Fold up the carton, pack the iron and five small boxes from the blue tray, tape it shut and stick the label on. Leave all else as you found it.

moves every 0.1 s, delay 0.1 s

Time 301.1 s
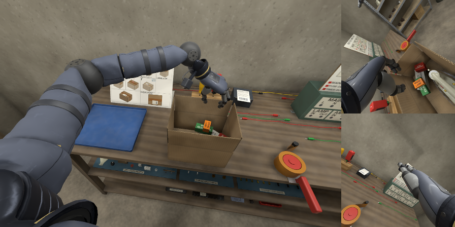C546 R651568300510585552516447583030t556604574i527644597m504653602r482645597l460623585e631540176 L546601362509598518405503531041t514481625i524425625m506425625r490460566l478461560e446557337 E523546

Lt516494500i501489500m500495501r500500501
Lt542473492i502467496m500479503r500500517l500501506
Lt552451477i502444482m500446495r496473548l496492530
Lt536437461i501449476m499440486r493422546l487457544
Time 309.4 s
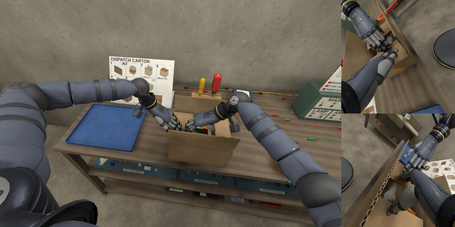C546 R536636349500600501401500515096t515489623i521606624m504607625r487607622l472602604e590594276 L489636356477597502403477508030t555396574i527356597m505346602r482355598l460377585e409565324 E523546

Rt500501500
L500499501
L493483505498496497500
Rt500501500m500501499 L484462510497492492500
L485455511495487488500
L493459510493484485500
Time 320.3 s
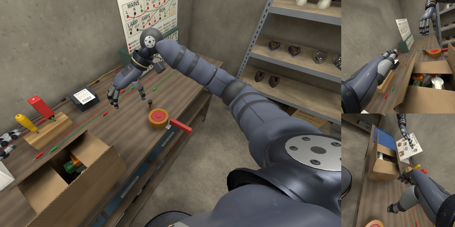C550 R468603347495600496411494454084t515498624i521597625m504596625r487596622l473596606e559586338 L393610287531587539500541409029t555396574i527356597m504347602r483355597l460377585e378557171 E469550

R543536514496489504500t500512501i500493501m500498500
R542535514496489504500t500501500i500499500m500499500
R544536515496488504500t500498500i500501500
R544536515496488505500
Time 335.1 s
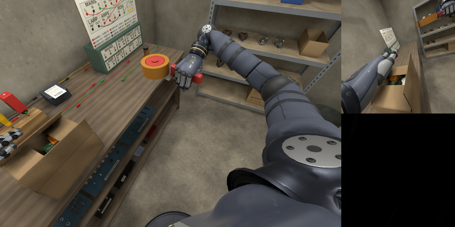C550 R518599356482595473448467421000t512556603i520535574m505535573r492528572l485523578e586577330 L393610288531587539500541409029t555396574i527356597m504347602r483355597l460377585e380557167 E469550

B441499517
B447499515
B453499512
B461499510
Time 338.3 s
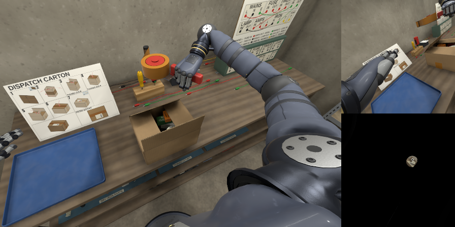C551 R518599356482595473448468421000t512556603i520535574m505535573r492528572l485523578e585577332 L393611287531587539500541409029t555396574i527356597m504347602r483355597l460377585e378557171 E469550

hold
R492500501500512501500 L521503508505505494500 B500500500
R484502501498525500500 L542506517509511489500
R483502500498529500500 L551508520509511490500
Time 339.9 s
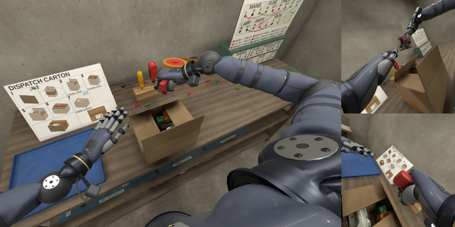C550 R493605359465593496414469541000t512556603i520535574m505535573r492528572l485523578e604572321 L465618317540573555480566427029t555396574i527356597m504347602r483355597l460377585e378577229 E469550

R505496518498527510500 L553505520506495513500
R514494525498525513500 L548507520505495512500
R523493530498522517500 L541511519505495510500e543522537
R530492534499520519500 L528515515504497506500
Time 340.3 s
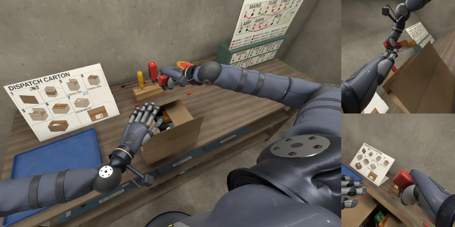C551 R494603367451587507443462573000t512556603i520535574m505535573r492528572l485523578e607573318 L486622327521575563473567431029t555396574i527356597m504347602r483355597l460377585e395582255 E469550

R534491534499519520500 L514518510502499503500
R534491531498518520500e511504483 L504518508
R533493527497518519500e508515481 L500518508
R534493525496519519500e503530478 L496514511499500499500
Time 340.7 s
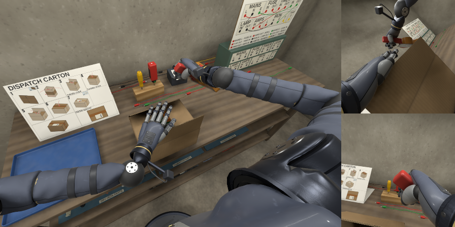C551 R507599383429568521481454587000t512556603i520535574m505535573r492528572l485523578e614573310 L494629333514573566470567432029t555396574i527356597m504347602r483355597l460377585e405589261 E469550

R537494522495519519500e500537475 L493512514497499499500t502501501
R539495520493520518500e498536475 L491515517496499498500t502501502
R539496518491520518500e495533477 L490518519496500498500
R537496514490520517500e493529479 L490522518495499497500t500501503
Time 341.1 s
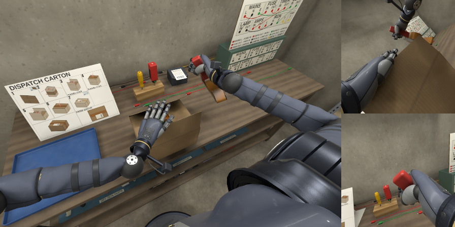C550 R523596394420547537520462590000t512556603i520535574m505535573r492528572l485523578e615588300 L492632339516576564472565430028t556395572i527356597m504347602r483355597l460377585e405588263 E469550

R536496511489520517500e491525483 L491525516493499495500t500502503
R535496509489520517500e489523487 L492527510491499496500t500502504
R535496508489520517500e488521491 L493528504491499498500t501503504
R534496507490520517500e485520494 L493528497493499501500t502503504e504500503
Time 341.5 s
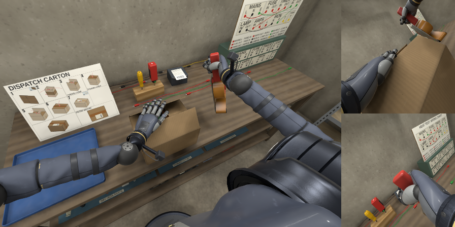C550 R540594399423531555554487583000t512556603i520535574m505535573r492528572l485523578e611600290 L489638346520583553474556421028t553395573i527356597m504347602r483355597l460377585e406585265 E469550

R532497506490520516500e482520498 L493525494495499504500t501502503e509476518
R530503508490521516500 L490527499495498504500i497502503e512475520
R527508510491523515500 L489527505496498503500t502502502i495503504r499500500l498502502
R522514510494525513500 L490529505t503502502i492504505
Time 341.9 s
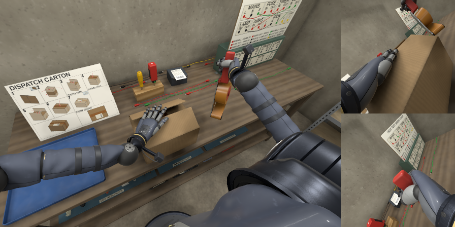C550 R556593403436521574577516562000t512556603i520535574m505535573r492528572l485523578e603610289 L487646345517586548471551419031t554396575i533353592m504346601r483355597l461376584e408578272 E469550

R517517508496526510500e460524508 L495525501t502503502i495505506e504515496
R514521504497527509500e457521509 L497521497t502503502l500500499e503521492
R513522503499528508500 L498520496t500502503i498504505l501499499e503521491
R507517503499520505500 L498517497t500501502i498505506e503514495
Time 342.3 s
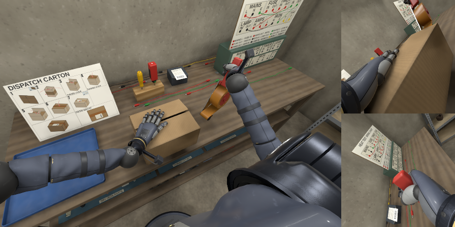C550 R568601406466517592590534527000t512556603i520535574m505535573r492528572l485523578e587621288 L486655344515588546472548417032t557397575i526354594m504346602r482355597l459378586e410584268 E469550

R500507503 Lt499500501i498505506l501501501e502506498
L498512498t501501500i498505506l500500501
R498500501498500500500 Lt503502500i498505506
Lm500501502
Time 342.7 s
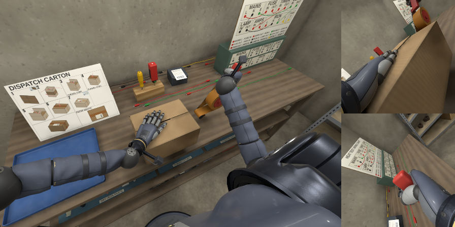C550 R571606407482515597592538511000t512556603i520535574m505535573r492528572l485523578e578625290 L486657345516588545472548417030t553396575i527356596m505346601r482354597l460377585e411586268 E469550

R498500501497500500500 Li497505505l500500499
Lt507502500i497505505
Lm499503503r500501501l500500499
R500499501 Lt506502500m499504504
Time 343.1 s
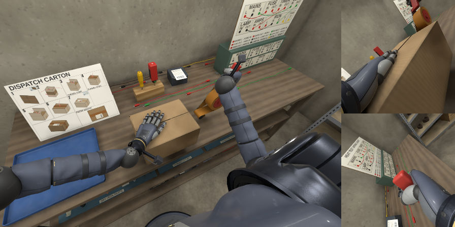C550 R570606407482517597592537510000t512556603i520535574m505535573r492528572l485523578e578625291 L486657345516588545473548417030t553396575i527357597m505346602r482354597l460377586e411586268 E469550

Lm500503503
R492500499 Lm500500499
R481500495 Lm500501500
R477500492498501500500 Lm500501500
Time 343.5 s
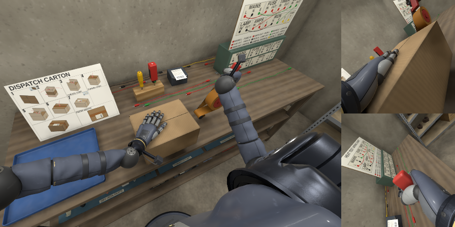C550 R569606407482517597592537511000t512556603i520535574m505535573r492528572l485523578e577625291 L485657345516588545472548417029t556396574i526357598m504347602r482355597l460378586e410586268 E469550

R479500493 Li498503503m500501501
R483499494 Lm500502502l499499497
R486500495e495502499 Lt502501500l499499497
R487500495e497502499 Ll499498496
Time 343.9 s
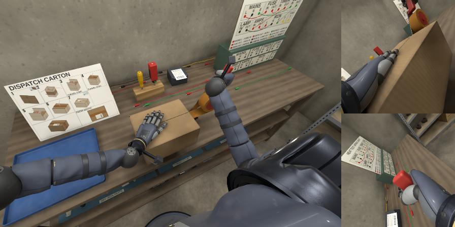C550 R560606403483518597592537509000t512556603i520535574m505535573r492528572l485523578e571627290 L486657345516588545472548416029t556396574i526357597m504347602r482355597l460378586e411586268 E469550

R487501495 Li499503503m500502502l499498495
R490501497t505523479 Lt502501501l499497494
R493501499498500503500t505523478 Lm500501502l499497493
Rt505523477 Lt503501501l500498497
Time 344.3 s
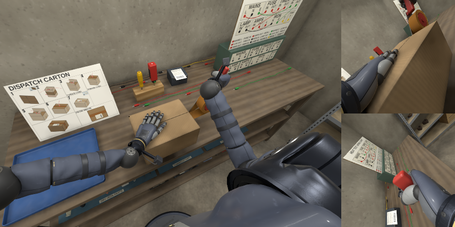C550 R556605401483517597593534510000t511557603i520535574m505535573r491529572l485523579e570628290 L485657345516588545472548416029t555396574i526357597m504347602r482355597l460377585e410586268 E469550

Li499503504m501502503l501500500
Rt506523477 Lt502501501i500503504m501501501r501501500l501502504
R497497500 Lt500500501
R498491500 Lt501501501i500503503
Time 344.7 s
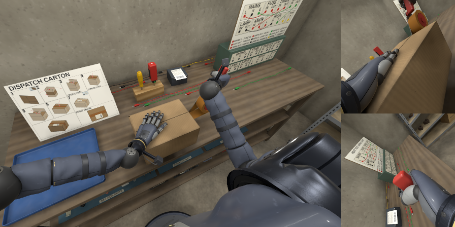C550 R555605401483516597593534511000t511557602i519535574m505535573r491529572l485523579e570628290 L485657345516588545473548416030t558397574i526357597m504347602r482355597l460376584e410586268 E469550

R499486501496501505500 Lt501501501i501503503r501501502
R499484501 Lt501501501m501501502r500501501
R498484501e496496513 Lr500501502
R498485502497501505500e497496513
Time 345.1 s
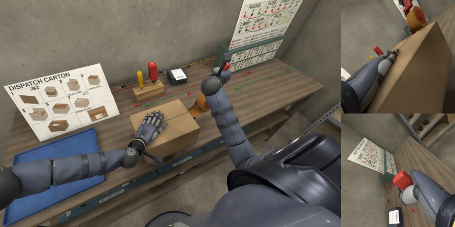C550 R556599401483517597593534511000t511557602i519535574m505535573r491529572l485523579e569627292 L485657345516588545473548416030t558397574i526357597m504347602r483355597l460377585e410586268 E469550

R499483502498501503500 Lt499500501m501500501r500500501
R500481502499501499500 Li501502503m501501501
R497481500501501496500 Lm501502502
R493481498502501494500 Lt500501501i501502502m501505505r499500500
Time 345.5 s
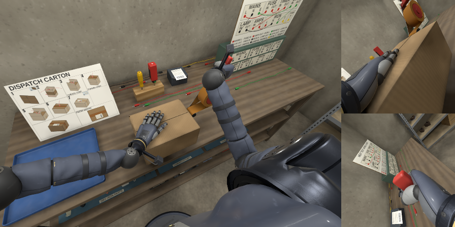C550 R556592402483516597594532511000t511557602i519535574m504535573r491529572l485523578e570625296 L486657345516588545473548416030t557397574i526357597m505346602r483355597l460377585e410586268 E469550

R488483496503500493500t506523476 Lr499501501
R484484494503500492500e500498505 Lt499500501m500500499r499500500
R482485493503500492500t506523475e500498505 Lm499499498
R481486493503500492500e497499505 Lm499499498r500500499
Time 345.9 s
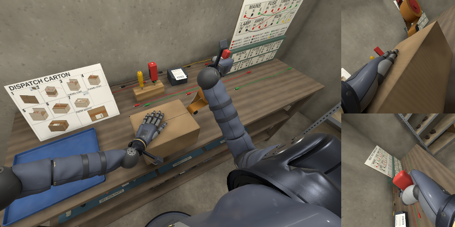C550 R552584399485512598597520512000t511557602i519535574m504535573r491529572l485523578e570624299 L486657345516588545473548417029t556396575i527357598m506348604r482355598l460377585e411586268 E469550

R481486493503500491500t506523475e496499505 Li500501501m499499498
R481486493503500491500e496499505 Lt500501500
R481486493503500491500e496499505 Lm500500498
R481486493504500491500e496499505 Lt500501501i501501501m500500497
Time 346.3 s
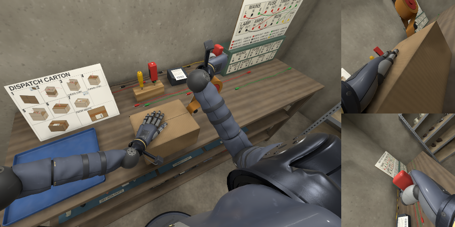C550 R544577395486508599599506513000t510557602i519535574m504535573r491529572l485523578e568623301 L486657345516588545473548416029t556396574i527357597m505347603r482355597l460377585e411586268 E469550

R480489492504500491500e496499504 Lt502501501
R479492491503500492500e495500503 Lm498503500r500501501
R478496491503500492500e495502501 Li499502502m499501499l500502502
R477499491503500492500e495502500 Lm499500498r501501502
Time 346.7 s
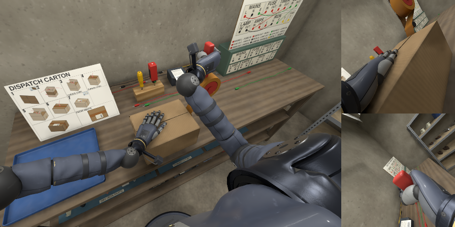C550 R535572391487503599599492513000t510557602i519535574m504535573r491529572l485523578e566623303 L485657345516588545473547416029t554396574i527356596m505347600r482355596l460377585e411586268 E469550

R477500491503500492500e495503499 Lt502501501m499500500l500502501
R477499491503500492500e495503500 Lm500500502l500500499
R477499491503500492500
R477500491503500491500 Lt501501501i500503503m501501503l500501500
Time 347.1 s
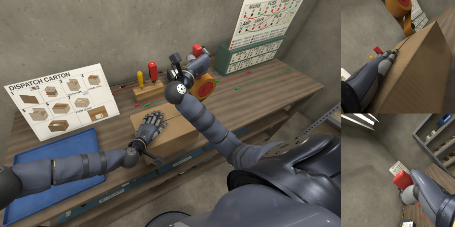C550 R525571386488498599597480512000t510557601i519535574m504535573r491529572l485523578e563624303 L486657345516588545473547416029t556396574i527356596m504347600r482355597l460378585e411586268 E469550

R478502491503499492500 Lm501502503l501500500
R481504493503499493500 Li500503504m501501502l500500501
R488508496501500495500 Li500503504l500500501
R495512500 Lm500501502l500500501
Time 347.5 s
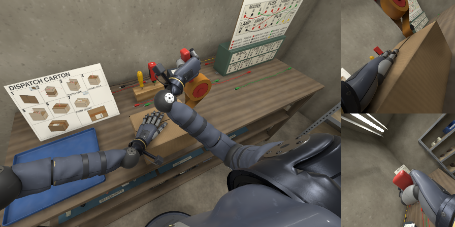C550 R516572382487494599594468511000t510557602i519535574m504535573r491529572l485523578e560624302 L486657345516588545473548416030t556396574i526356596m504347601r482355597l460377584e411586268 E469550

R499511502
R500505502500499499500 Lt500501500
Lm500500501
hold
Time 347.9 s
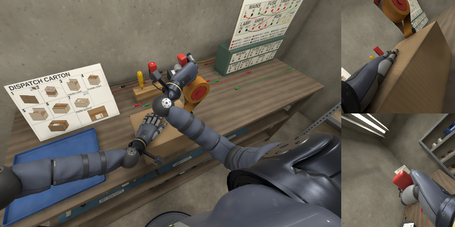C550 R515575381487494599594467511000t510557602i519535574m505535573r491529572l485523578e560625301 L486657345516588545473547416029t555396574i527357597m504347602r482355597l460377585e411586268 E469550

hold
R495502499500501499500 Lt505502501i499502502
R487502495
R482502492e487501500 Lt505502501
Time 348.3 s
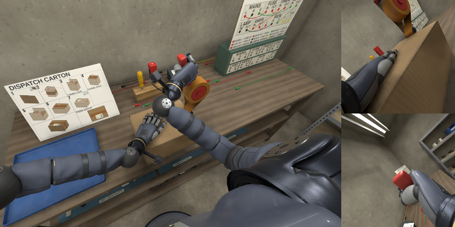C550 R514575381487494599594466510000t510557602i519535574m505535573r491529572l485523578e560625301 L485657345516588544473547416029t553396574i528357597m504346602r483355597l460377585e411586268 E469550

R480503492e486501500 Li499501502m500501500
R481503493e484502499 L499503497t502501501
R482504493499501500500e483502498 L499493497i498502502m500500499
R487504495 L497486489500504501500t502501501i499502502m500501500
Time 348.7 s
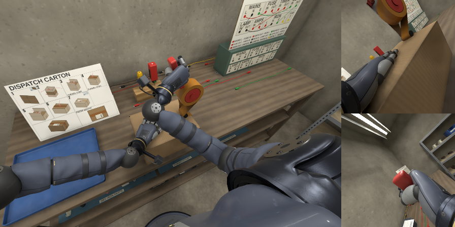C550 R506575377487494599593465510000t510557602i519535574m505535573r491529572l485523578e553626300 L485656345516588544473547416030t556396575i527357597m504347602r483355597l460377585e410585268 E469550

R494503498 L493485477499508502500t500500499i500499499m500499500r499500500
Rt506523475 L490490467498511502500t499499499i501498498
L489495462497514501500t500500499i501499498r500499499
R492503497 L488498460497515501500t498499500
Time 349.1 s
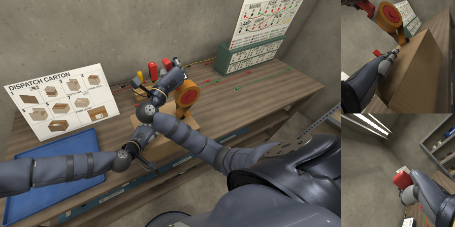C550 R503576375488494599593464509000t510557602i520535574m505535573r491529572l485523578e550626300 L483651335518590541463545419031t558397574i526357598m504345601r482356598l460377585e402578265 E469550

R481503492 L488499460497515502500i500501500m500501500
R474503489 L489503463497513501500i500501500m500501500
R473503488 L491508469497511501500i500497496
R474503488 L495516481498507501500
